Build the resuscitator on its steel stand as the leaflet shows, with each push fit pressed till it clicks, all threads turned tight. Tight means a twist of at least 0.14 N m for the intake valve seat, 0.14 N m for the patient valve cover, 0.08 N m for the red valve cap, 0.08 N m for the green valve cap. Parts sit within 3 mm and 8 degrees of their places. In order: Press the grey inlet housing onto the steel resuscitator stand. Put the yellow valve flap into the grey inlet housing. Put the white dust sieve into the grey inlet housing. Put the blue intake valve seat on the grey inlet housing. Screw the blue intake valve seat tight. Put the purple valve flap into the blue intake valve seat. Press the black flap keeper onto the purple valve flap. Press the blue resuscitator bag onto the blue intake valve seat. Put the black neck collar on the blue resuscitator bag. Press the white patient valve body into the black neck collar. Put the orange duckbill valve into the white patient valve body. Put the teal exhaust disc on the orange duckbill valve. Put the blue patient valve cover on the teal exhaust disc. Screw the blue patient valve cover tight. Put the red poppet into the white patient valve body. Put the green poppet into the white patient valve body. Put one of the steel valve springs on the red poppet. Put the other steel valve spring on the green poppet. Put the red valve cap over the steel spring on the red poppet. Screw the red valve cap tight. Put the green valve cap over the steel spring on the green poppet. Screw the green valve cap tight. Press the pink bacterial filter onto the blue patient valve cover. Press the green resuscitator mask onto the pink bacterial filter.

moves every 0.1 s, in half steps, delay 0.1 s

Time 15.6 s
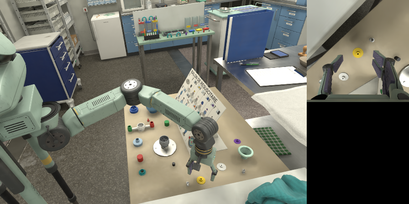C534 R534677368500600500414500552079e468609429

R501532503500500500463
R500526500
R500518500
hold
R500502500
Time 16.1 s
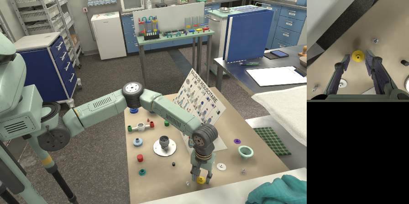C534 R535684369500600500414500552039e468612429

hold
hold
R500500500500500500473
hold
hold
hold
